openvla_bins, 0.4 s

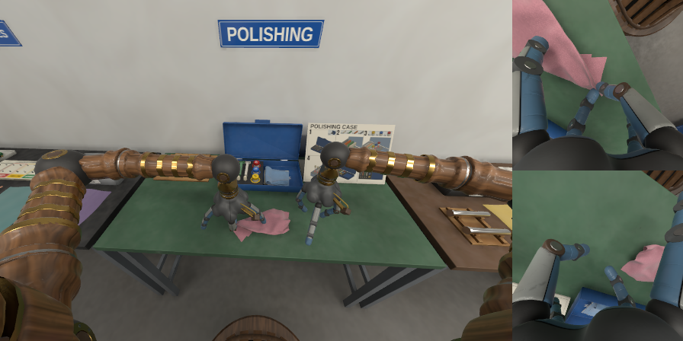R 235 167 695, 0 75 66, -92 -25 29, 49, tips 0 -34 179, 146 0 157, 0 34 179, -146 0 158. L -86 206 666, 0 75 66, 11 66 -75, 0, tips 0 9 180, 116 0 177, 0 -9 178, -116 0 177. Base. Camera 1500, 0 -75 -66

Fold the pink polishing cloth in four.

99 136 115 128 170 165 25 128 134 126 126 128 129 128 121 126 130 128 129 128 128 128 128 128 128 1 128 128 128 128 128 128 128 128 128 128 128 128 128 128 128
